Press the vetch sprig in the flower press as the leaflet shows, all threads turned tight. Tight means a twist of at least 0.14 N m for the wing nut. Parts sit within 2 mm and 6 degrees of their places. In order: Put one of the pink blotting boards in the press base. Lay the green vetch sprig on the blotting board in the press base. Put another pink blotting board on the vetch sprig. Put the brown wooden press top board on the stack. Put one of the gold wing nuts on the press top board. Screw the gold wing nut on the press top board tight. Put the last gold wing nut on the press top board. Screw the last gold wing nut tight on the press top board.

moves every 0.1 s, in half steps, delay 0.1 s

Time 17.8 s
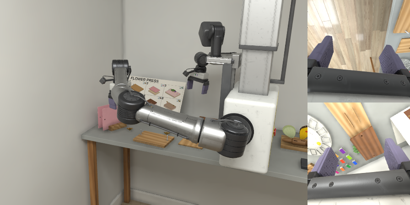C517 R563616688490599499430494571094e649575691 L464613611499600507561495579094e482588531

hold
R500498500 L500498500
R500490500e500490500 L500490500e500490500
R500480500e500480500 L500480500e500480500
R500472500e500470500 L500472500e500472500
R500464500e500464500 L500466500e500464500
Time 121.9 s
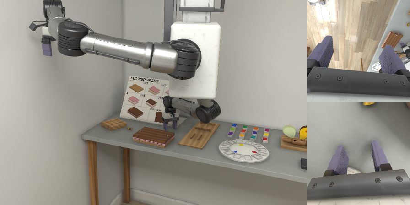C517 R528684711500600500408500461048e573630643 L396550597497600507539495592094e434525524

R503484493500480500500
R505482489500466500500
R507482485500456500500
R508484482500448500500
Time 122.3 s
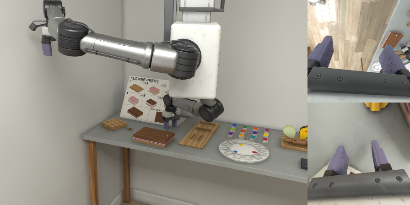C517 R529681709500600500417500444048e577628644 L396550597497600507539495592094e434525524

R508486482499442502500
R508490482499438502500
R510494483500438500500e541472517
R510498483500440500500
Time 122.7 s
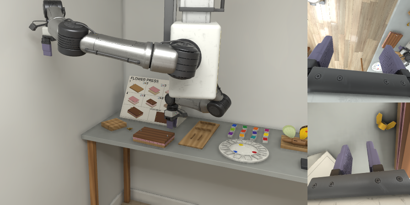C517 R531678705500600500444500417032e588622648 L396550597497600507539495592094e434525524

R509500480500440500500
R509500480500440500500
R508500477500440500500
R507502475500442500500
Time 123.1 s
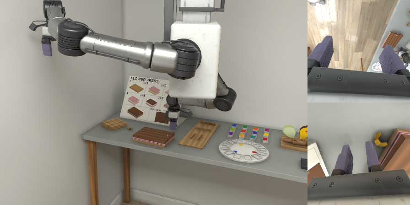C517 R533678701500600500493500400028e596616652 L396550597497600507539495592094e434525524

R506504472500446500500
R503508470499456502500
R501508474499466502500
R501508478500476500500e508494502
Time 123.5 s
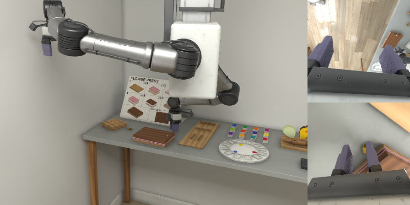C517 R534679695500600500530500405028e602609657 L396550597497600507539495592094e434525524

R499506484500484500500e503498499
R499504488498492499500e501500498
hold
R500500500500500500500
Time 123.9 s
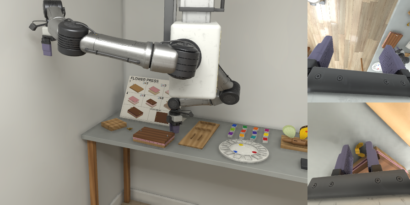C517 R534680692500600500540500408028e603608657 L396550597497600507539495592094e434525524

hold
R502502501
R501512503500502500500
R500520500500506500500
R498524499
R500522500
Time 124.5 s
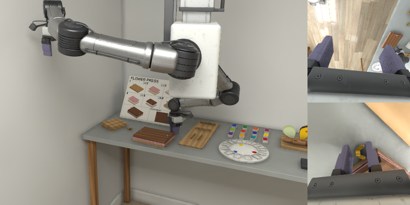C517 R534682692500600500538500407028e602609656 L396550597497600507539495592094e434525524

R499518502
R500514500
R500508500
R500504500
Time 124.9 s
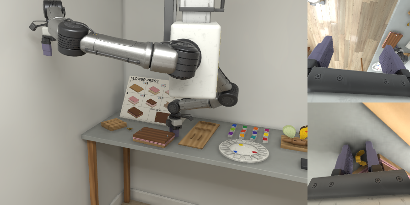C517 R534686692500600500537500407028e601610656 L396550597497600507539495592094e434525524

R500502500
R500502500500500500497
hold
hold
hold
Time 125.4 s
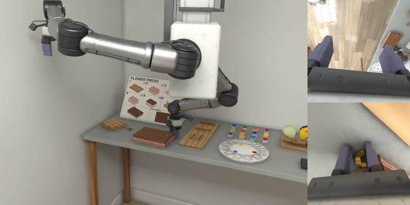C517 R534687692500600500537500407028e601611656 L396550597497600507539495592094e434525524

R500502500500500500497
hold
R501502498500500500497
hold
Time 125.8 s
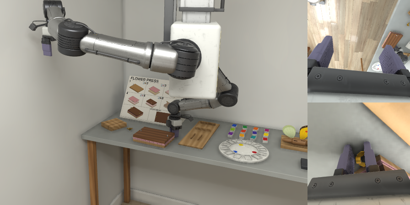C517 R534687692500600500537500407020e601611656 L396550597497600507539495592094e434525524

R501502498500500500497
hold
R500502500
R501502503
R502500510
R505500518502500496500
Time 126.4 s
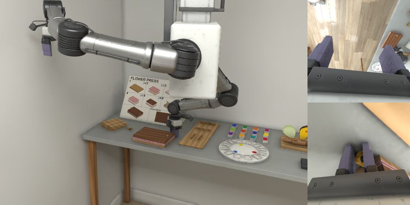C517 R534687692500600500537500407018e601611656 L396550597497600507539495592094e434525524

R506500525503500493500
R508498530507500485500
R510496536510500478500
R511496534510500474500
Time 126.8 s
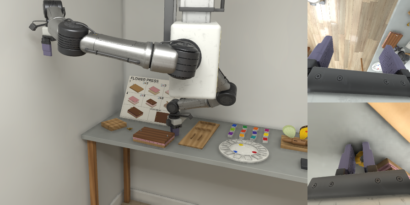C517 R535686698508600504537501407018e599610660 L396550597497600507539495592094e434525524

R508496530511500472500
R507496523509500476500
R506498516506500483500
R505498509505500489500
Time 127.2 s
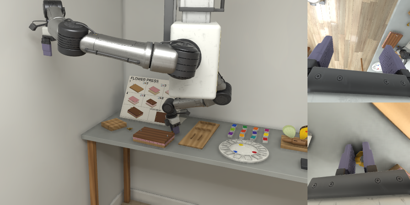C517 R537686704526596511537500407018e595612666 L396550597497600507539495592094e434525524

R500500504
R499500502501500498500
hold
hold
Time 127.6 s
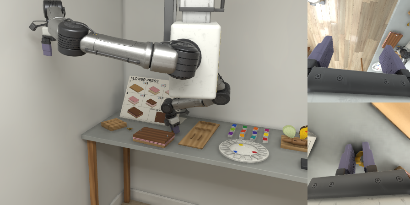C517 R537685705530595512537500407018e593612668 L396550597497600507539495592094e434525524

R500500500500500500530
hold
hold
hold
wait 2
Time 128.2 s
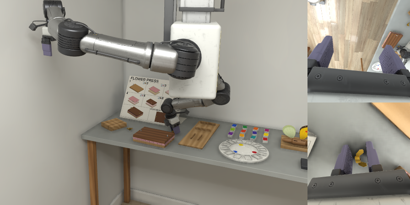C517 R537685705530595512537500407034e593612668 L396550597497600507539495592094e434525524

hold
hold
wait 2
R501484498500504500495
R500470496501512503500
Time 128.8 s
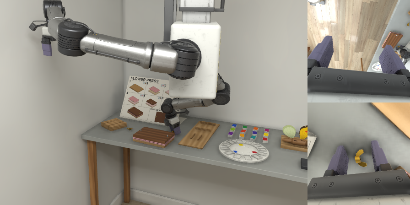C517 R537685705530595512537500407048e593612668 L396550597497600507539495592094e434525524

R498470495502524505500e507506477
R497478492500536509500e501516465
R495486491501548512500e495522458
R497492492502556514500e490524451
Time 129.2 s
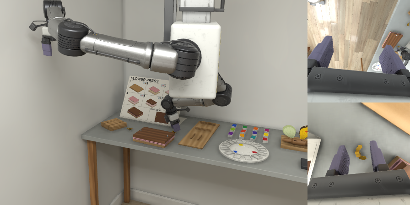C517 R537679703528596508521502402043e594613663 L396550597497600507539495592094e434525524

R498496490502560514500e487526448
R497498492502560514500e482526448
R496500494502560514500
R496502494502560514500
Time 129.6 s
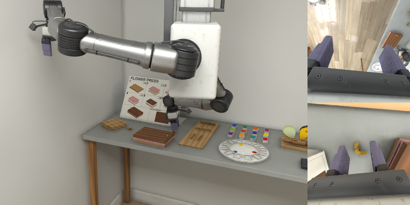C517 R537678702519598499477503403043e591619652 L396550597497600507539495592094e434525524

R496502494502560514500
R495500496502560514500
R495500497502556514500
R497502496503552512500
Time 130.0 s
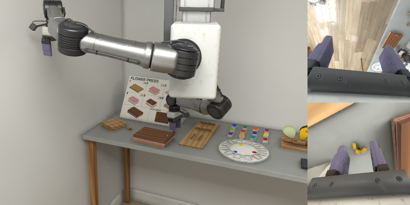C517 R536678700506600495436500423043e586624641 L396550597497600507539495592094e434525524

R497502496502542510500
R496500498501532507500
R497500501502524505500
R500500500502520505500
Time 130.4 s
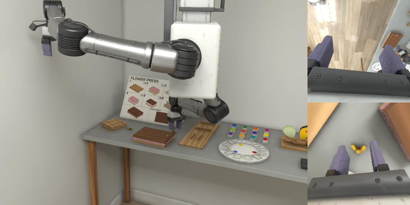C517 R535679700496600496415495448043e581627634 L396550597497600507539495592094e434525524

R501500498501512503500
hold
hold
hold
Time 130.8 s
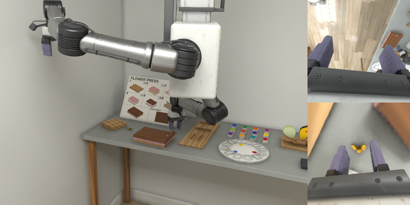C517 R535678700494600497410493457043e580627631 L396550597497600507539495592094e434525524

R500506500
R499514502500498500500
R499522502
R502526501500498500500
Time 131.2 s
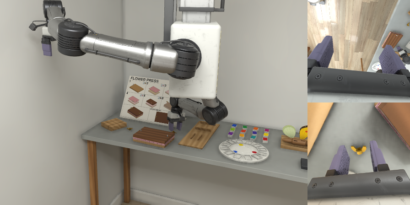C517 R535681700494600497411493456043e580627631 L396550597497600507539495592094e434525524

R503526499500498500500
R500522500
R498518499
R500512500
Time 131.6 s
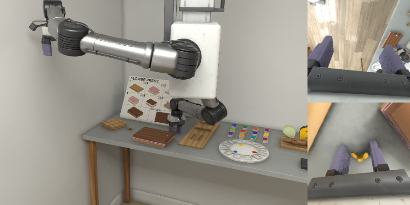C517 R535685700494600497411493455043e579628632 L396550597497600507539495592094e434525524

hold
R500504500500500500497
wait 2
R500504500499500502500
hold
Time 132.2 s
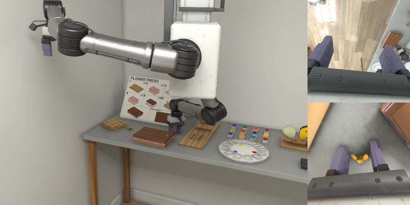C517 R535686700494600497411494455040e579628632 L396550597497600507539495592094e434525524

R498504499499500502497
hold
R498504499499500502497
hold
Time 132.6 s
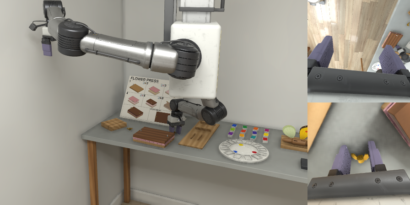C517 R535686700494600497411494455035e579628632 L396550597497600507539495592094e434525524

R499504497499500502497
R499500497
R499496497
R499492497
R500494500e495502496
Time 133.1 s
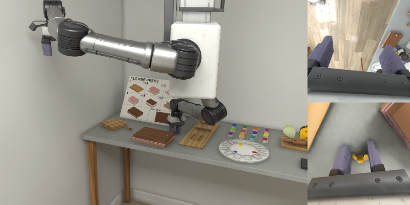C517 R535686700494600497411493455034e579628632 L396550597497600507539495592094e434525524

hold
hold
hold
hold
hold
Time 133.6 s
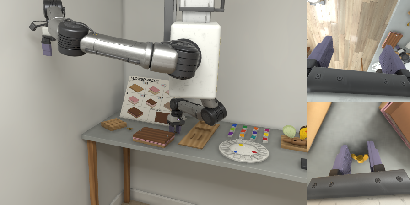C517 R535685700493600497411493455034e578628631 L396550597497600507539495592094e434525524

R500480500501498498500
R499458497502496496500
R496438485505486489500
R492430470508474482500
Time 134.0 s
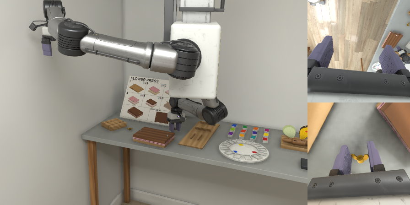C517 R535679699496600498412495453034e579627631 L396550597497600507539495592094e434525524

R487434457513462473500
R485446451517454468500
R486460449519450465500
R485468451517450464500
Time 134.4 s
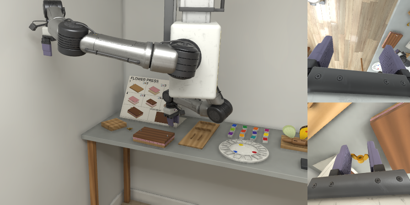C517 R532666690515598511431519430034e586624631 L396550597497600507539495592094e434525524

R484472457517450464500
R486476463517450464500
R488480468516450466500
R488482473516452466500e504494539
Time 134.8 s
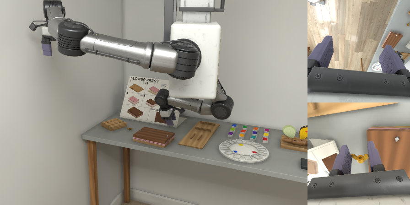C517 R529660681533588533470543415034e590622637 L396550597497600507539495592094e434525524

R489484475517452464500e494502513
R489486477517450464500e491508482
R488488479517450464500e494508466
R488488483517452464500e498504462
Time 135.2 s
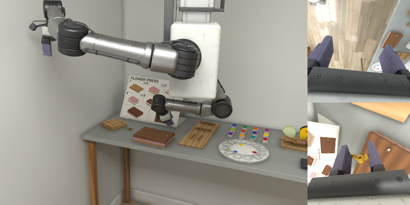C517 R527657676538572557516556419034e590622640 L396550597497600507539495592094e434525524

R487488485516450466500e504498458
R489490486516450466500e510492454
R491492487519450465500e514488451
R488494488521450465500e518484456
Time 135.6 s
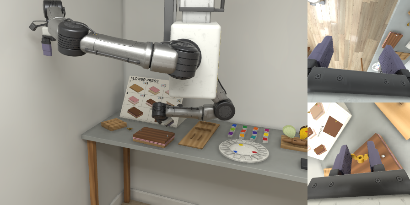C517 R524654672530555578558555440034e591621631 L396550597497600507539495592094e434525524

R490496489521450465500e525482489
R492496489521450465500e529482529
R494500495521452465500e530482549
R495504496522452466500e529480556
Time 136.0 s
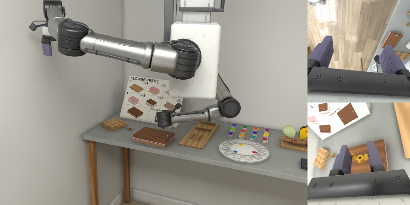C517 R522653670509536593588541476034e596618629 L396550597497600507539495592094e434525524

R499508497524450467500
R503514499524450467500
R502522501522454471500e513478577
R502530501519458474500e503484574
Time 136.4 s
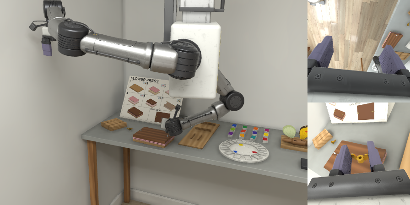C517 R522656669480520596597518516034e602613641 L396550597497600507539495592094e434525524

R501540503517466477500
R503548499513474482500
R499542497507484490500
R500532500
